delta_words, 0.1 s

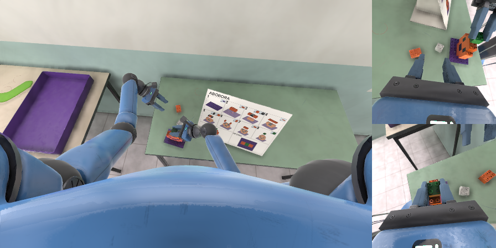R -66 767 304, -75 61 25, 31 0 95, 31. L -132 755 462, 67 71 -22, -31 0 -95, 47. Base. Camera 891, 0 91 41, 100 0 0

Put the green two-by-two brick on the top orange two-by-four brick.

R right 3 up 2 close 31 L right 1 near 3 open 11 B500500500
